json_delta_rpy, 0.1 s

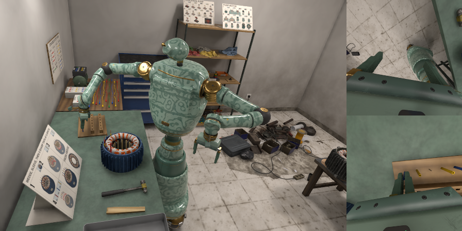R 371 -541 869, 13 -8 -99, -56 -83 -1, 6. L 338 358 1040, -1 -1 -100, 0 -100 1, 110. Base. Camera 1245 585 1772, -78 -38 -49, -49 86 11

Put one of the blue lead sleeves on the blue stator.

{"right": {"position": {"x": 0.3, "y": 2.9, "z": 14.7}, "grip": 0.00}}
